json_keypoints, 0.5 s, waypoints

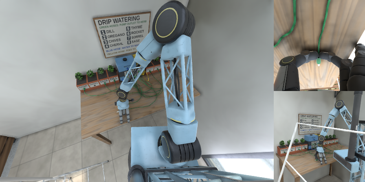R 372 331 803, -13 16 -98, -95 -31 7, 0, tips 0 -15 156, 30 115 165, 0 8 158, -30 107 170. Base. Head -2 54. Camera 13 201 1605, 59 -2 -81, -3 -100 0
{"arm": {"points": [387.3, 312.1, 920.9, 381.5, 334.2, 802.7, 362.5, 327.9, 804.2], "thumb": [0.0, -15.1, 156.2], "index": [30.3, 115.1, 164.9], "middle": [0.0, 8.3, 157.9], "ring": [-30.3, 106.7, 170.4]}, "base": [0.0, 0.0, 0.000], "head": [-0.028, 0.938]}

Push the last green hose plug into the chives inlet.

{"arm": {"points": [403.2, 349.2, 985.2, 398.0, 371.2, 866.9, 378.2, 369.6, 869.2], "thumb": [0.0, -8.6, 154.0], "index": [30.3, 100.1, 174.3], "middle": [0.0, -0.7, 154.5], "ring": [-30.3, 95.1, 175.8]}, "base": [0.2, 0.0, 0.000]}
